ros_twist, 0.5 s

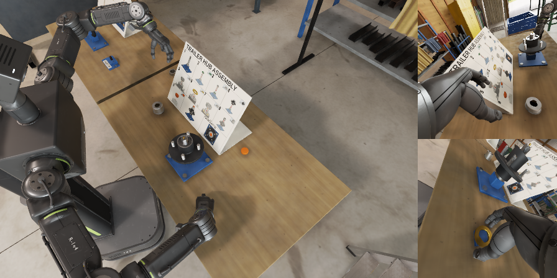R 465 -303 15, 0 -1 -100, 27 96 -1, 58, tips 12 4 104, 20 75 105, 5 75 105, -8 34 55, -18 33 50. L 471 337 220, -19 -28 -94, -82 58 -1, 60, tips 13 -3 105, 20 -76 106, 5 -76 105, -8 -34 56, -18 -33 50. Base. Camera 444 -573 936, 13 52 -84, 96 -29 -3

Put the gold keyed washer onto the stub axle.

right_twist: {linear: {x: 0.000, y: 0.000, z: 0.000}, angular: {x: 0.00, y: 0.00, z: 0.00}}
right_gripper: {position: 0.041}
right_thumb: {thumb_x: 0.000, thumb_y: 0.020, thumb_z: 0.000}
right_index: {index_x: 0.000, index_y: -0.020, index_z: 0.000}
right_middle: {middle_x: 0.000, middle_y: -0.018, middle_z: 0.000}
right_ring: {ring_x: 0.000, ring_y: 0.000, ring_z: 0.000}
right_little: {little_x: 0.000, little_y: 0.000, little_z: 0.000}
left_twist: {linear: {x: 0.000, y: 0.000, z: 0.000}, angular: {x: 0.00, y: 0.00, z: 0.00}}
left_gripper: {position: 0.060}
left_thumb: {thumb_x: 0.000, thumb_y: 0.000, thumb_z: 0.000}
left_index: {index_x: 0.000, index_y: 0.000, index_z: 0.000}
left_middle: {middle_x: 0.000, middle_y: 0.000, middle_z: 0.000}
left_ring: {ring_x: 0.000, ring_y: 0.000, ring_z: 0.000}
left_little: {little_x: 0.000, little_y: 0.000, little_z: 0.000}
cmd_vel: {linear: {x: 0.000, y: 0.000}, angular: {z: 0.000}}
